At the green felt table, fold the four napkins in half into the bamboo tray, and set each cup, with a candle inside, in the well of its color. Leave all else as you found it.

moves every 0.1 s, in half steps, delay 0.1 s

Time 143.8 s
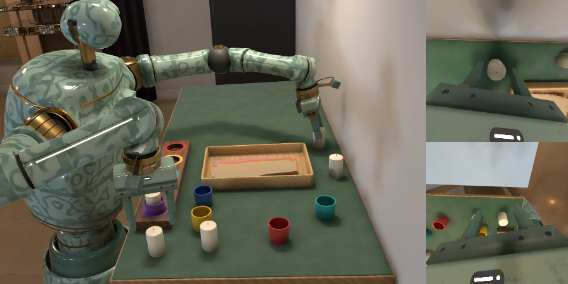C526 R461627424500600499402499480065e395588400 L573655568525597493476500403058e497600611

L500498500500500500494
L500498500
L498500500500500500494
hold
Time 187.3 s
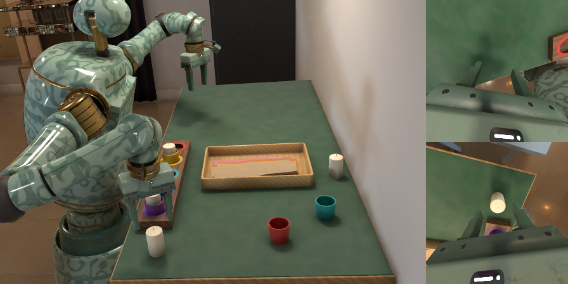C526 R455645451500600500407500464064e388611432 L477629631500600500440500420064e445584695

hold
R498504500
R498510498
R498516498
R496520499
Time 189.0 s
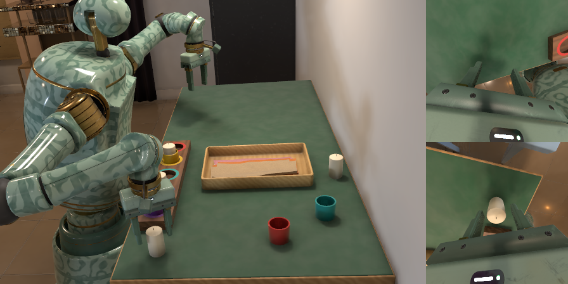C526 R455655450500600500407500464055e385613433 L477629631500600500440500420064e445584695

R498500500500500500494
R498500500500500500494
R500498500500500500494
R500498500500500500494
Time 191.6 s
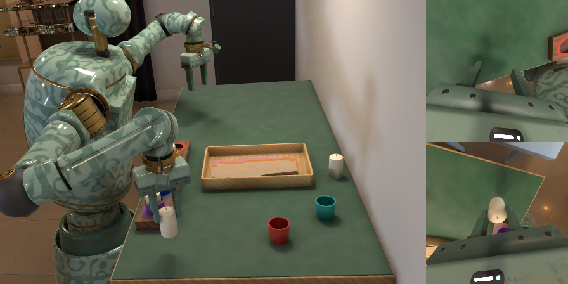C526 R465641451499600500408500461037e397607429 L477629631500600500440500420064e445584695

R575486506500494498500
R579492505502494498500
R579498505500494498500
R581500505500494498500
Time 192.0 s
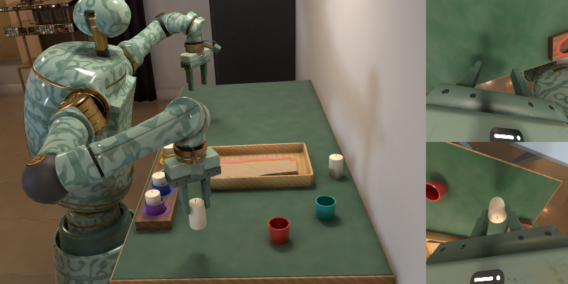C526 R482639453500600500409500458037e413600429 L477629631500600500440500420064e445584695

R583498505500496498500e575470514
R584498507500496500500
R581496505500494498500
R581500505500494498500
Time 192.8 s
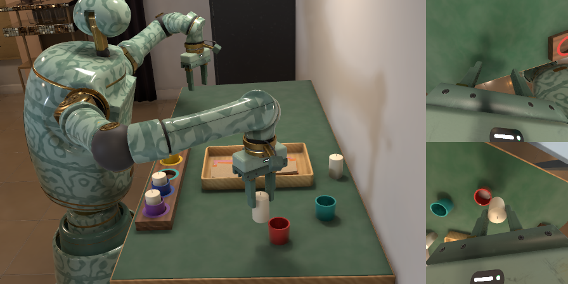C526 R517639455499600501413500451037e445591439 L477629631500600500440500420064e445584695

R536506501498496498500
R524506501
R514502500
R508500501
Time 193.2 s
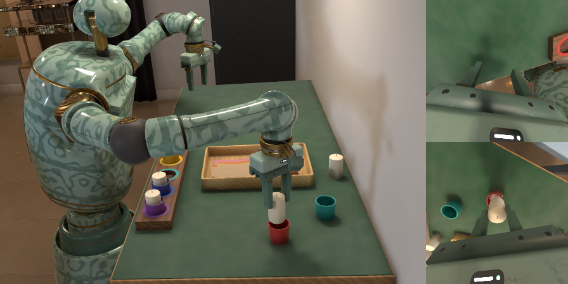C526 R525640456500600500414500449037e453591445 L477629631500600500440500420064e445584695

hold
hold
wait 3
R498498498
hold
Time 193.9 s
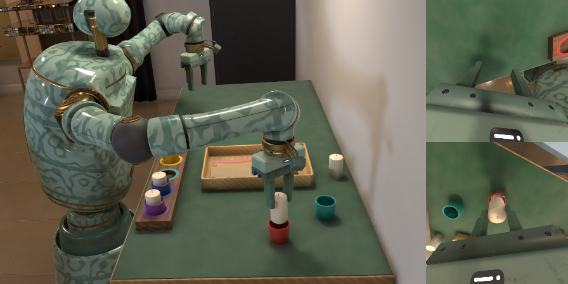C526 R526640456500600500414500449037e454591445 L477629631500600500440500420064e445584695

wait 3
R498500500
R498504502
R498506502
R498508500
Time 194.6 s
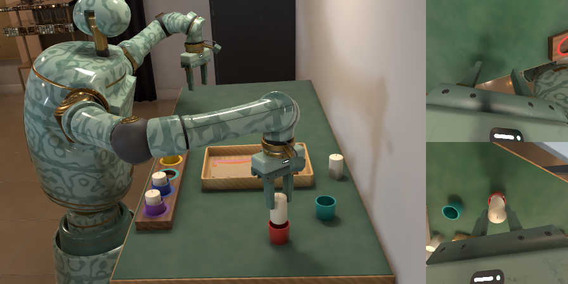C526 R526641456500600500414500449037e454591445 L477629631500600500440500420064e445584695

R498508500
R498508500
R500506500
R500504500
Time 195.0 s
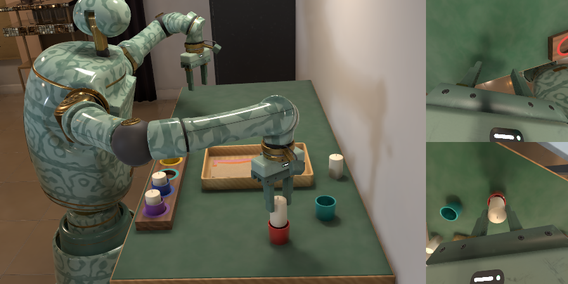C526 R526643456500600500414500449037e454592445 L477629631500600500440500420064e445584695

R498504500
hold
hold
hold
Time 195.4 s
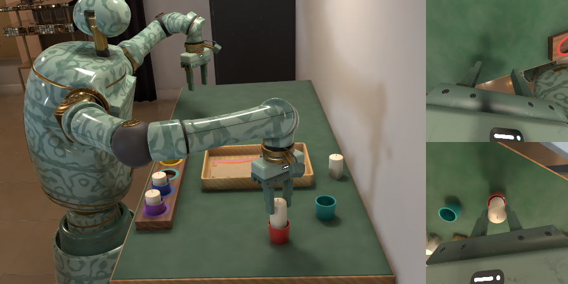C526 R526644456500600500414500449037e454593445 L477629631500600500440500420064e445584695

R500502500
R500508500
R498516500
R498520500
R498522500
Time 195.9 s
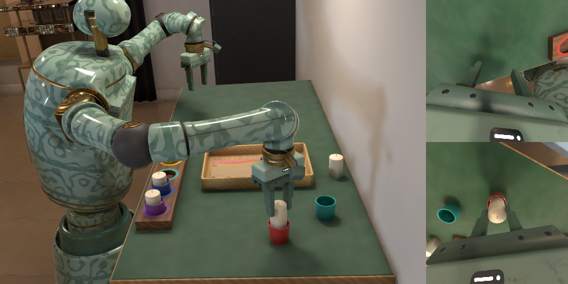C526 R526646456500600500414500449037e454594445 L477629631500600500440500420064e445584695

R500522500
R500518500
R498512500
R498506500
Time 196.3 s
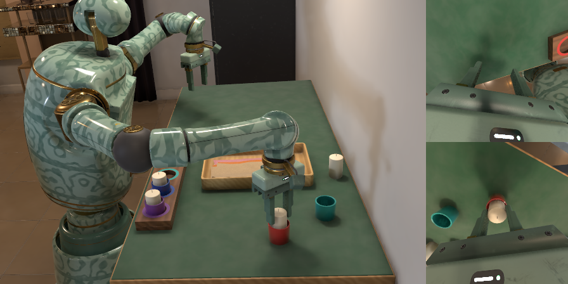C526 R526651456500600500414500449037e454596444 L477629631500600500440500420064e445584695

R500502500
hold
hold
R498498500
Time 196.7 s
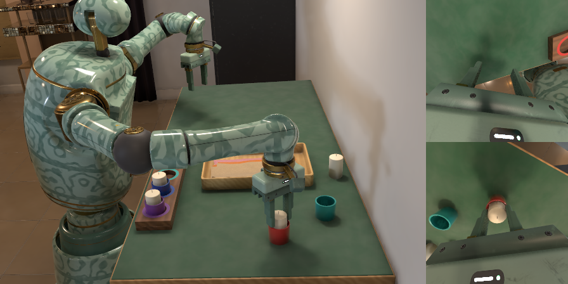C526 R526652456500600500414500449037e454596444 L477629631500600500440500420064e445584695

hold
R498498500500500500527
hold
hold
hold
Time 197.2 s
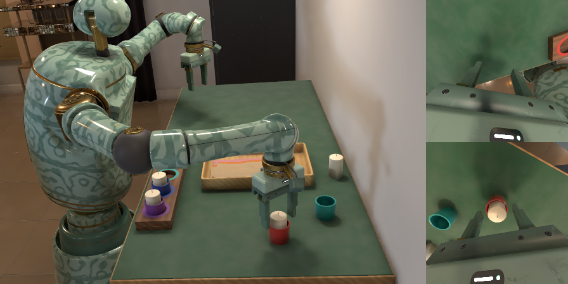C526 R526652456500600500414500449064e454596444 L477629631500600500440500420064e445584695

R500500500
R500504500
R498506500
R498512500
R498518500
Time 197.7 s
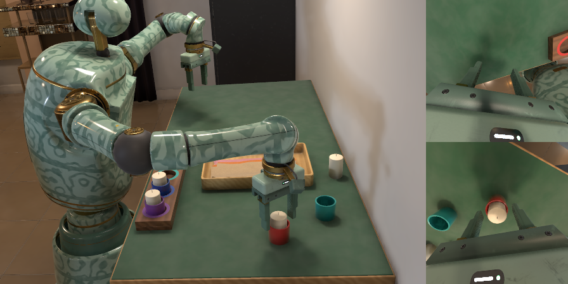C526 R526654456500600500414500449064e454597444 L477629631500600500440500420064e445584695

R500520500
R500520500
R498514500
R498508500
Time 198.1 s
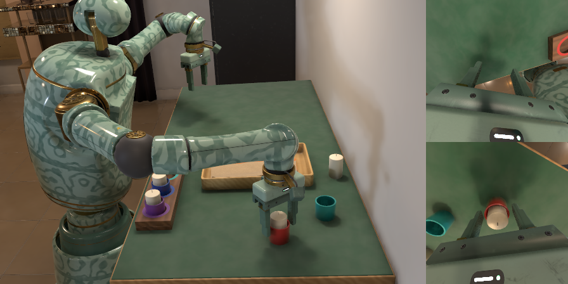C526 R526658456500600500414500449064e454599444 L477629631500600500440500420064e445584695

R498504500
hold
hold
R500498500500500500494
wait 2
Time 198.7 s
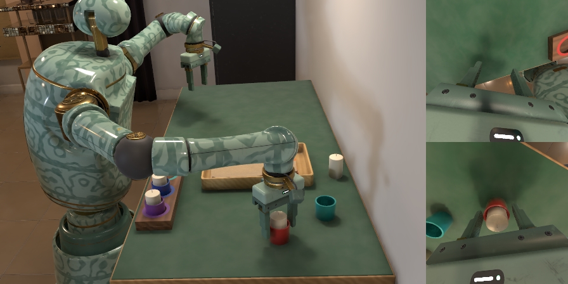C526 R526659456500600500414500449064e454599444 L477629631500600500440500420064e445584695

hold
hold
R498498500500500500494
hold
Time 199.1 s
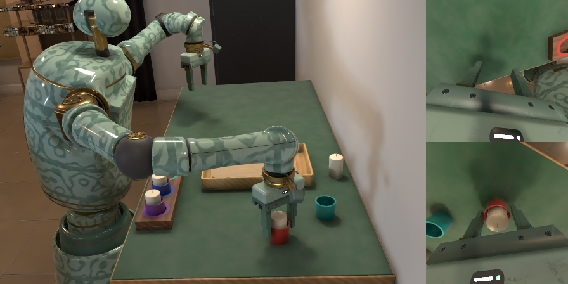C526 R526659456500600500414500449052e454599444 L477629631500600500440500420064e445584695

R500498500500500500494
hold
R498500500500500500494
hold
hold
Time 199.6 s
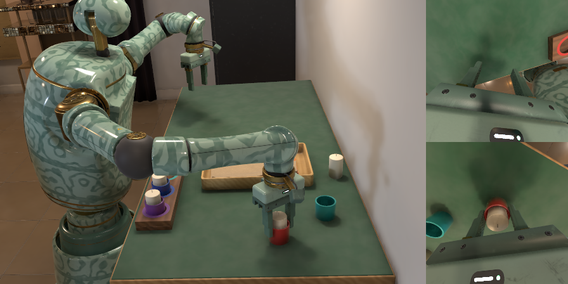C526 R526659456500600500414500449049e454599444 L477629631500600500440500420064e445584695

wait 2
R500494500
R500488500
R498478500
R498468500
R497458505
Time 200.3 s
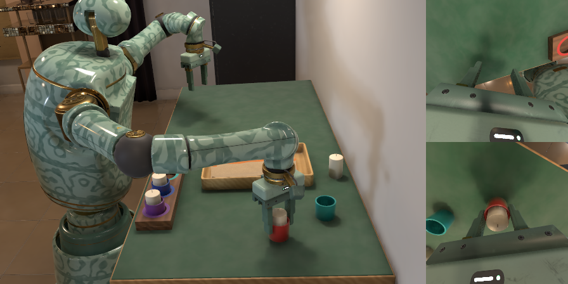C526 R526656456500600500414499449049e454598444 L477629631500600500440500420064e445584695

R495454511
R489454520
R484456530
R477458541
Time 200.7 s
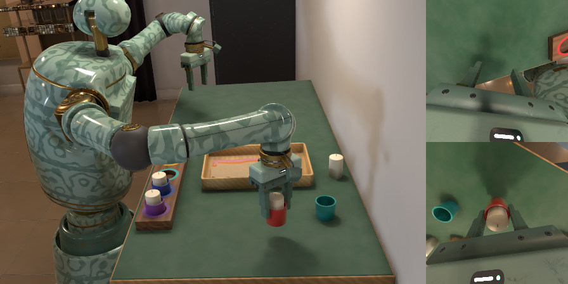C526 R524646459500600500414500449049e453594444 L477629631500600500440500420064e445584695

R473460550502502500500
R470466559
R470470563500502500500
R469478567
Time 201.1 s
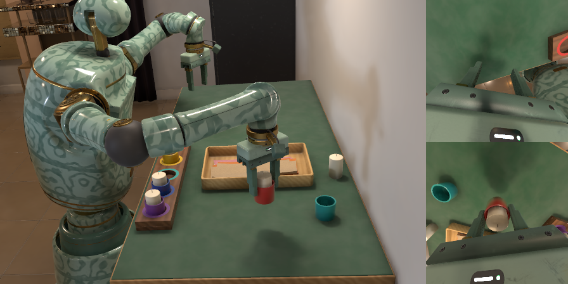C526 R518639471500600500414500450049e451591443 L477629631500600500440500420064e445584695

R465484571500502502500
R464490576
R464496578502502500500
R464498580502502500500
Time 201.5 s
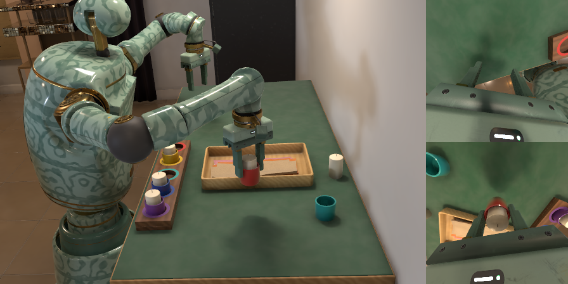C526 R511636487500600499413500451049e452590444 L477629631500600500440500420064e445584695

R464498580
R464500580500502502500
R462500580
R462498578500502500500
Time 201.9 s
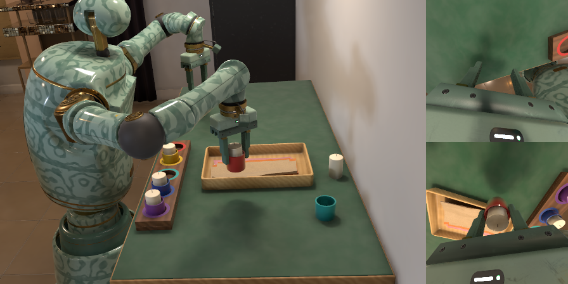C526 R503636504500600499412500452049e457590448 L477629631500600500440500420064e445584695

R464498580
R464498580502502500500
R464498580
R464498578500502500500
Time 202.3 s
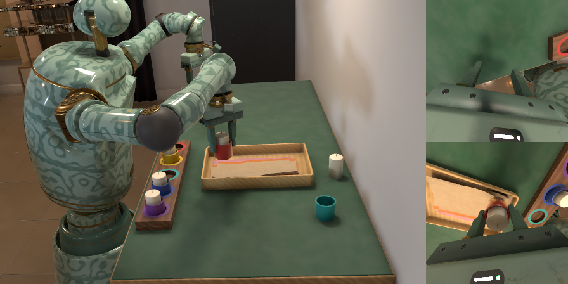C526 R495636522500600500411500453049e465590455 L477629631500600500440500420064e445584695

R464498578
R464498580
R464498580502502500500
R464498578
